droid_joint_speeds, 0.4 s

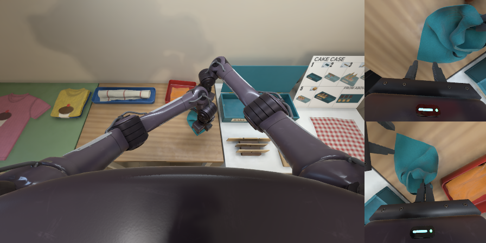R joints 56 5 -47 31 -76 -46 -50, 581 -106 74, -5 3 -100, 55 84 0, 2. L joints 46 -9 -66 50 -73 -54 171, 443 -103 51, 5 0 -100, 66 -75 3, 38. Torso joints 863. Base. Head 0 62. Camera 122 -1 755, 47 0 -88, 0 -100 0

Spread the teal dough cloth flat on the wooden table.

[0.00, 0.00, 0.00, 0.01, -0.01, 0.00, 0.00, 1.00, -0.11, -0.04, 0.12, -0.32, 0.33, 0.01, -0.77, 0.68, -0.002, 0.000, 0.000, 0.000, 0.00, 0.00]
